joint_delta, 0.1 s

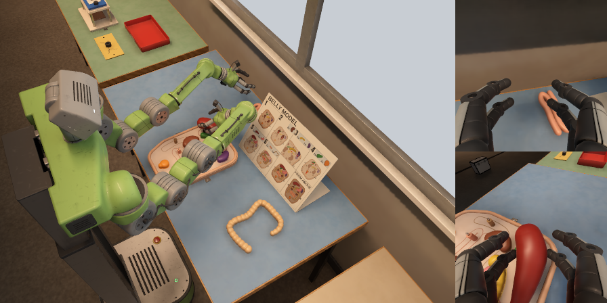R joints -25 60 20 10 88 -116 36, 552 231 103, -38 66 -65, 87 50 -1, 71, tips 18 -44 147, 18 43 147, -18 33 148, -18 -32 148. L joints 17 32 49 25 46 -68 75, 821 326 141, 79 -16 -59, -20 -98 0, 66, tips 18 41 147, 18 -41 147, -18 -38 147, -18 37 147. Torso joints 594. Base. Camera 87 -772 1316, 30 53 -79, 87 -50 0

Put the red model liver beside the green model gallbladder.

R501492513498502497504500t500500500i500500500m500486497r500514497 L500499501500500500500499i500500500m500500500r500500500
